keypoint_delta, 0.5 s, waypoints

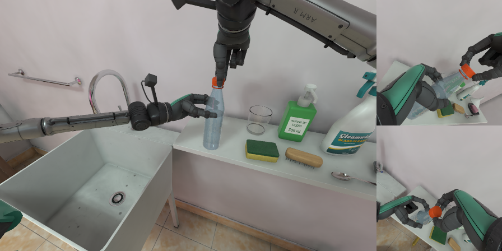R 83 147 417, -2 100 2, 24 -2 97, 23, tips 15 29 124, 23 70 125, 7 66 124, -10 42 56, -22 42 51. L 74 242 429, 97 16 -20, -21 1 -98, 47, tips 15 -11 125, 24 -72 125, 6 -73 125, -10 -43 56, -22 -42 51. Camera 1405, -1 58 82, 100 2 0

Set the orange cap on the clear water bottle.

R494502498491500525515501475t504520494i499488497m499493498r500500500l501500500 L500501501503501515497501487t499469494i498514497m500515495r500501500l501500501
